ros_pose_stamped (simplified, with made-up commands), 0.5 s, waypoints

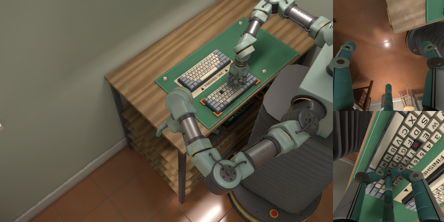R 391 -54 55, 0 0 -100, 97 -22 0, 10, tips 0 -11 146, 14 8 146, -11 6 147. L 403 434 245, 0 0 -100, 0 -100 0, 142, tips 0 82 147, 71 -41 147, -71 -41 147. Base. Camera 57 947 1386, 33 -43 -84, -82 -57 -4
right_pose: {position: {x: 0.3911, y: -0.0537, z: 0.0547}, orientation: {x: 0.782, y: 0.623, z: 0.000, w: 0.001}}
right_gripper: {position: 0.0099}
right_thumb: {thumb_x: 0.0000, thumb_y: -0.0110, thumb_z: 0.1462}
right_index: {index_x: 0.0136, index_y: 0.0076, index_z: 0.1464}
right_middle: {middle_x: -0.0106, middle_y: 0.0062, middle_z: 0.1467}
left_pose: {position: {x: 0.4027, y: 0.4335, z: 0.2451}, orientation: {x: 1.000, y: 0.000, z: -0.001, w: 0.001}}
left_gripper: {position: 0.1421}
left_thumb: {thumb_x: 0.0000, thumb_y: 0.0820, thumb_z: 0.1466}
left_index: {index_x: 0.0711, index_y: -0.0410, index_z: 0.1465}
left_middle: {middle_x: -0.0711, middle_y: -0.0410, middle_z: 0.1465}
base: {forward: 0.0000, left: 0.0000, turn_left: 0.000}

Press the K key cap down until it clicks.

right_pose: {position: {x: 0.3904, y: -0.0539, z: 0.0336}, orientation: {x: 0.782, y: 0.623, z: 0.000, w: 0.001}}
right_gripper: {position: 0.0000}
right_thumb: {thumb_x: 0.0000, thumb_y: -0.0035, thumb_z: 0.1451}
right_index: {index_x: 0.0051, index_y: 0.0028, index_z: 0.1445}
right_middle: {middle_x: -0.0023, middle_y: 0.0013, middle_z: 0.1445}
left_pose: {position: {x: 0.4018, y: 0.4331, z: 0.2455}, orientation: {x: 1.000, y: 0.000, z: -0.001, w: 0.001}}
